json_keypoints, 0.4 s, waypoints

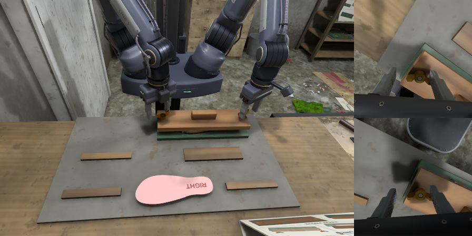R 368 -74 94, 0 -1 -100, -49 87 -1, 61. L 377 256 95, 0 0 -100, 48 -87 0, 61. Base. Camera 900 -88 578, -72 11 -69, 10 99 6
{"right": {"points": [367.5, -73.6, 213.8, 387.3, -110.0, 94.1, 347.8, -38.9, 93.5]}, "left": {"points": [377.1, 255.2, 215.1, 396.3, 220.1, 94.9, 357.0, 291.1, 95.3]}, "base": [0.0, 0.0, 0.000]}

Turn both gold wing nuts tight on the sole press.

{"right": {"points": [409.7, -80.1, 213.8, 429.9, -117.6, 94.5, 390.3, -46.2, 93.3]}, "left": {"points": [334.1, 265.5, 214.5, 353.3, 228.3, 94.9, 313.7, 299.7, 94.2]}, "base": [-0.3, 0.5, -0.001]}
